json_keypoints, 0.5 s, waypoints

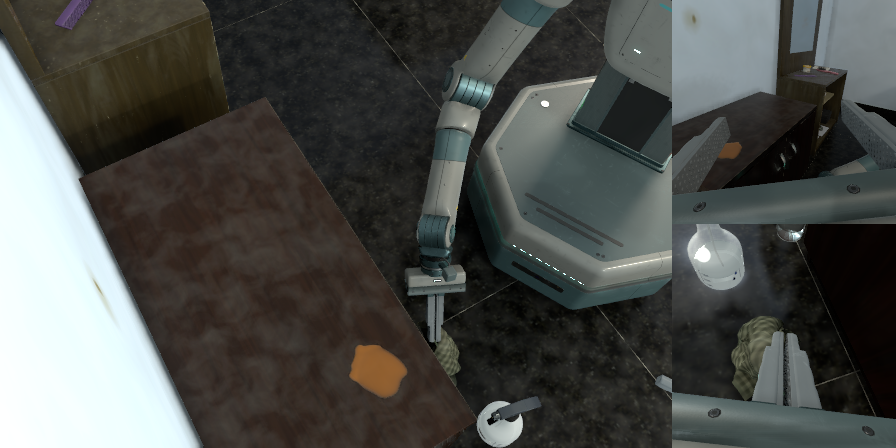R 567 -136 144, 52 40 -76, 63 -78 1, 3. L 630 177 807, 4 -100 -7, -98 -5 21, 128. Camera 1133 -57 1664, -40 -25 -88, -55 83 1
{"right": {"points": [504.9, -184.5, 234.2, 559.8, -127.3, 143.4, 574.0, -145.1, 143.7]}, "left": {"points": [625.2, 296.2, 815.3, 557.5, 172.9, 822.8, 701.9, 180.4, 791.4]}}

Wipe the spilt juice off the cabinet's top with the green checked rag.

{"right": {"points": [491.3, -171.5, 373.1, 525.3, -100.7, 281.7, 542.4, -111.8, 281.8]}, "left": {"points": [625.2, 296.3, 815.4, 557.5, 172.9, 822.6, 702.0, 180.5, 791.4]}}
